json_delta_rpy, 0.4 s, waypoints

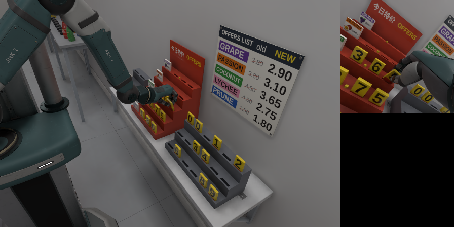R -12 595 161, -13 47 -87, 4 88 47, 4, tips 15 37 124, 24 55 125, 7 56 125. Base. Camera 656 174 688, -68 43 -60, 52 85 2

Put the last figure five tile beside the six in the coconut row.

{"arm": {"position": {"x": -1.8, "y": 10.0, "z": -5.8}, "rotation": {"roll": -8.5, "pitch": -3.0, "yaw": 1.6}, "grip": 0.00, "thumb": {"thumb_x": 1.1, "thumb_y": 10.5, "thumb_z": -3.5}, "index": {"index_x": -1.0, "index_y": -4.6, "index_z": -1.6}, "middle": {"middle_x": -0.4, "middle_y": -4.1, "middle_z": -1.6}}, "base": {"forward": -0.1, "left": 0.0, "turn_left": 0.0}}
